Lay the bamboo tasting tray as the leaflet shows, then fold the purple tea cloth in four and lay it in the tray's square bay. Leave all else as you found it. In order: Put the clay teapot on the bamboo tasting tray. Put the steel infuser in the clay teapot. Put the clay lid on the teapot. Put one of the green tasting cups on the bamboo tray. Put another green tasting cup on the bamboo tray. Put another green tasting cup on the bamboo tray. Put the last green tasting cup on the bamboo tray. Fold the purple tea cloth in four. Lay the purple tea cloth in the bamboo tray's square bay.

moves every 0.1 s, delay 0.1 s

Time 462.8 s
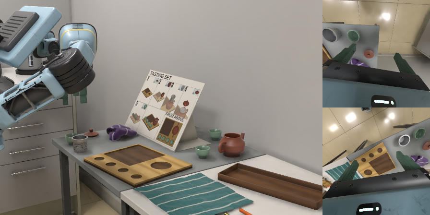C514 R432584623499600500463500593110e442547549 L398605705499600500463499593110e329541736

hold
B501499501
B503495505
B506490511
B510485516
B513480521
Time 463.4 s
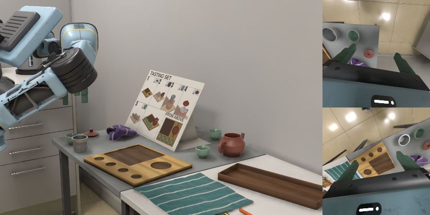C514 R433584623499600500462500593110e445547549 L398605705499600500462499592110e329541735

B515476525
B518472529
B520469533
B522466536
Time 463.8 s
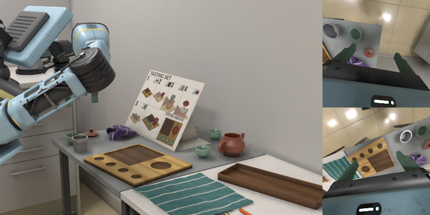C514 R441584624499600500455500590110e458547551 L400605703499600500455499589110e329541728

B523465537
B524464539
B524464539
B524464539
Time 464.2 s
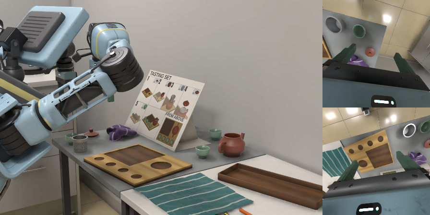C514 R453584626499600500446500584110e477547556 L403605701499600500446499584110e330541718

B524465538
B522466536
B520469533
B518472530
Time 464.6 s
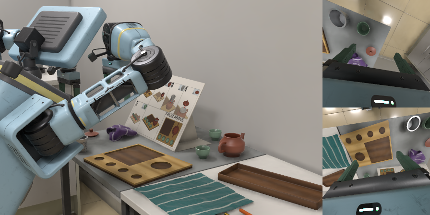C514 R464584630499600499437500577110e497547563 L407605699499600500436499577110e332541707

B516475526
B514479522
B511484517
B507489512
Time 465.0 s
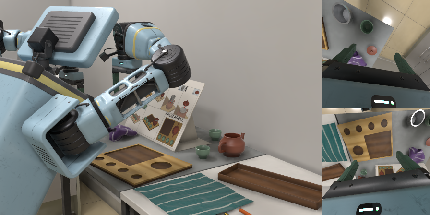C514 R472584634499600499431500572110e510547570 L410605697499600500430499572110e334541700

B503494507
hold
hold
hold
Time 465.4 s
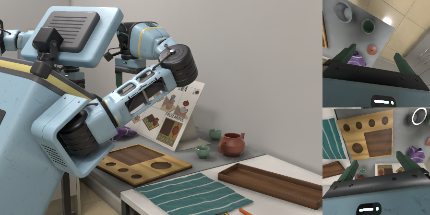C514 R474584635499600499429500570110e513547572 L410605697499600500429499570110e335541698

hold
hold
R507501503
R516503506501500499500
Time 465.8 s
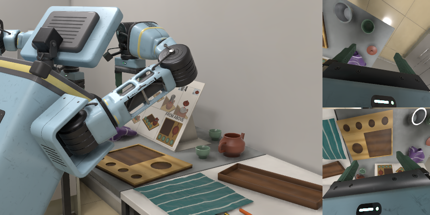C514 R474584635499600499429500570110e513547572 L410605697499600500429499570110e334541698

R528505511502501498500
R539506515502501498500
R547508518502501497500e506510498
R552509519503501496500e505509499
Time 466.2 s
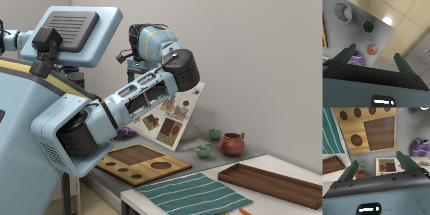C514 R488586641501600502430500571110e515550571 L410605697499600500429499570110e335541698

R554510519503501496500e505510499
R555512517503501496500e505511501
R554514515503501496500e505511500
R554515512504501496500
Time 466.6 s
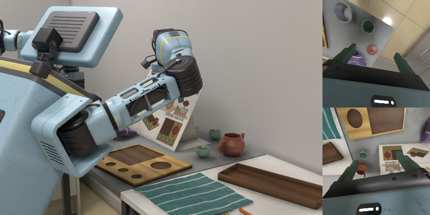C514 R510591648507600506431500572110e518555571 L410605697499600500429499570110e334541698

R554517509504501496500
R554519506503501496500
R553520503503501496500
R553522501503501496500
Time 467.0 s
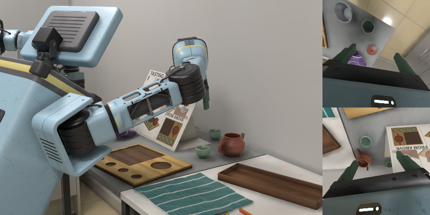C514 R533599652511599510432500573110e520560571 L410605697499600500429499570110e335541698

R552523499504501497500
R552524499504501497500
R549523498503501496500
R543520498502501496500
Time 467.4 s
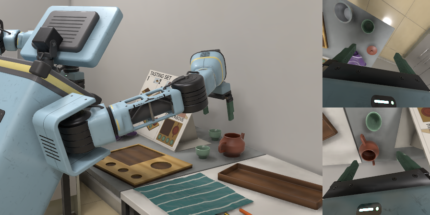C514 R556609652516598515433500574110e522567571 L410605697499600500429499570110e335541698

R531514499502501497500
R520509500
R510503501501500499500
R503501501
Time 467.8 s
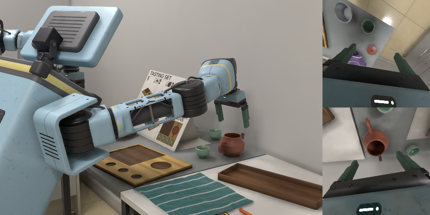C514 R568614651519597517434500575110e522572574 L410605697499600500429499570110e335541698

hold
hold
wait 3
R499506500
R499513500500499500500
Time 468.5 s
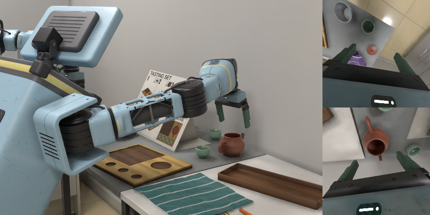C514 R568615651519597517434500575110e522572574 L410605697499600500429499570110e335541698

R499522501500498500500
R498526501500498500500
R498528501
R500526500
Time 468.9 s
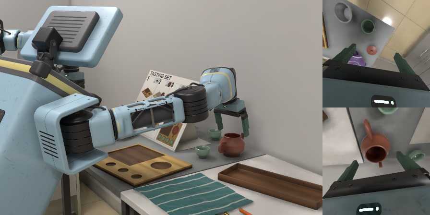C514 R567624651519597517432500573110e523576573 L410605697499600500429499570110e335541698

R500526500500499500500
R500524500
R500521500
R500516500500500500474
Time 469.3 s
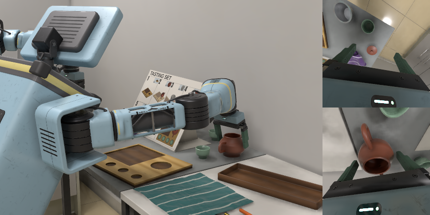C514 R567635651519597518431500573110e524581572 L410605697499600500429499570110e335541698

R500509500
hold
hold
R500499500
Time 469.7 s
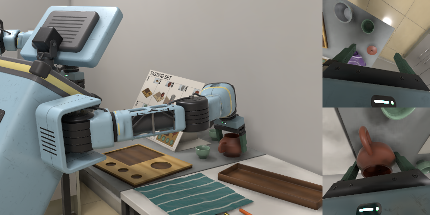C514 R567638651519597518431500573095e524583572 L410605697499600500429499570110e335541698

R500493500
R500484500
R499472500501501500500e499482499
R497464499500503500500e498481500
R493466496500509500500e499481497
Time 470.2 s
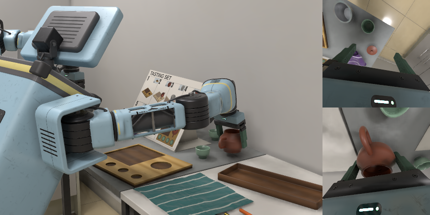C514 R567632651519597518432500573096e524579572 L410605697499600500429499570110e335541698

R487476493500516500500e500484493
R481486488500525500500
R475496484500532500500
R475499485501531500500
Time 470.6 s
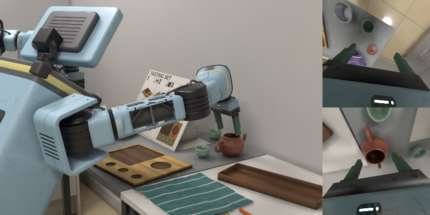C514 R562621648523597513450500587084e524573569 L410605697499600500429499570110e335541698

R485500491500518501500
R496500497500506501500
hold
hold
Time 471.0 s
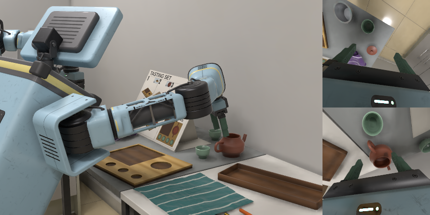C514 R555620644525597506477500597084e525571566 L410605697499600500429499570110e335541698

R506501502500496500523
R512502506500491500526
R520504509500487500500
R524505511500484500500
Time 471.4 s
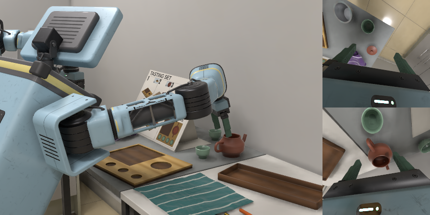C514 R558621645525597508471500596099e525572567 L410605697499600500429499570110e335541698

R521509509500486500500
R514515507500490500500
R507519504500495499500
R503522502500498499500
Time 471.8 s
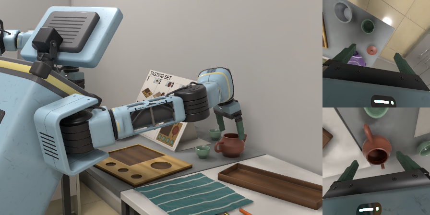C514 R566625649522597512453500588110e524575572 L410605697499600500429499570110e335541698

R501524500
R501525500
R500521500
R500517500
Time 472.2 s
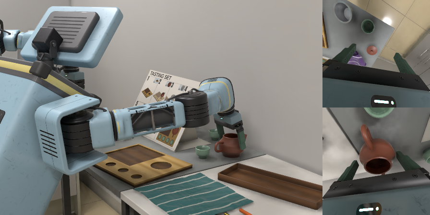C514 R567635650523597513452500587110e524580572 L410605697499600500429499570110e335541698

R500509500
hold
hold
R499500500500500500468
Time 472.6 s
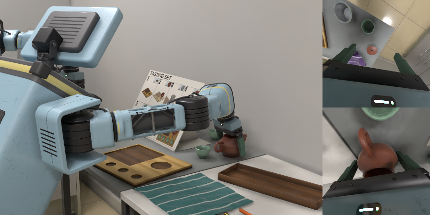C514 R567639650523597513452500588110e524582572 L410605697499600500429499570110e335541698

hold
hold
R501500499
hold
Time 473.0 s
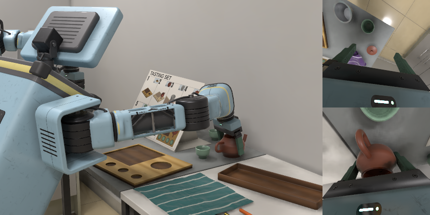C514 R567640650523597513452500588095e525582572 L410605697499600500429499570110e335541698

hold
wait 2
R500493500
R500484500
R499473500
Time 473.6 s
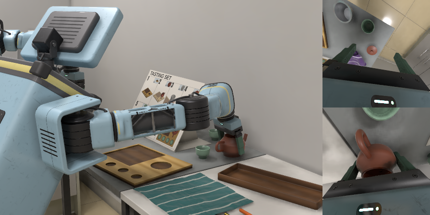C514 R567638649523597513452500588095e525582572 L410605697499600500429499570110e335541698

R497466499500502500500
R493467497500507500500
R489474494500513500500
R482484490500521500500
